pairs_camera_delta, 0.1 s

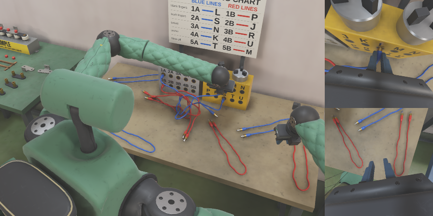R 458 124 1222, 2 43 90, 100 -4 0, 27. L 298 -87 1571, 27 22 94, 92 23 -32, 12. Base. Camera 1076, -3 -76 -65

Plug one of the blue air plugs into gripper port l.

R: position x=+0 y=+0 z=+0 | L: position x=+0 y=+1 z=-1 rotation rx=+0.0 ry=-0.1 rz=+0.1 grip=+15 | base forward=+0 left=+0 turn_left=+0.0
